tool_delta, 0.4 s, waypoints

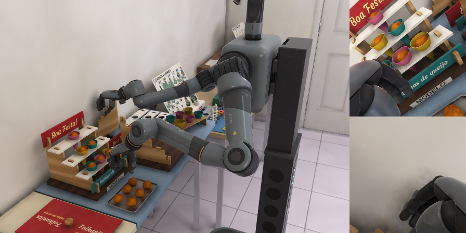R -349 661 1520, -40 90 17, -82 -44 36, 19, tips 17 29 124, 25 65 125, 6 65 125, -14 65 121. L -199 725 1108, 1 100 0, 91 -1 -41, 46, tips 16 -15 124, 26 -78 125, 6 -78 124, -13 -40 67. Base. Camera 837, 0 42 91, 100 1 0

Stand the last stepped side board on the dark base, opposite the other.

R497499536495497508501t500500500i500500500m500500500r500501500 L500500500500500500501t500500500i500500501m500500500r500500500 B500500500
